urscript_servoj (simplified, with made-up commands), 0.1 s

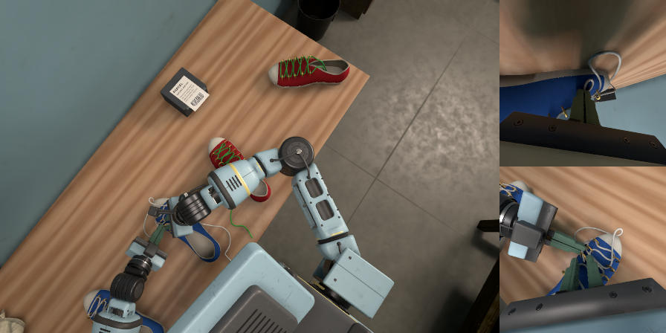R joints 121 36 -82 107 81 -67 23, 556 -59 102, 30 42 -86, 76 -65 -5, 16. L joints 110 33 -86 98 90 -33 142, 573 -22 54, 24 -79 -56, 94 6 33, 1. Torso joints 318. Base. Camera 350 -181 1175, 10 -16 -98, -80 -60 1
right: servoj([2.1051, 0.6328, -1.4315, 1.8695, 1.4177, -1.1691, 0.4065])
right: rq_move(219)
left: servoj([1.9115, 0.5760, -1.4985, 1.7162, 1.5758, -0.5795, 2.4840])
left: rq_move(253)
set_torso([0.318])
set_base([0.000, 0.000, 0.0000])

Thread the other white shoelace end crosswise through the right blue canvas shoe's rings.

right: servoj([2.0600, 0.6756, -1.4177, 1.9131, 1.3652, -1.0842, 0.4052])
right: rq_move(234)
left: servoj([1.9124, 0.5755, -1.4989, 1.7161, 1.5750, -0.5799, 2.4845])
left: rq_move(255)
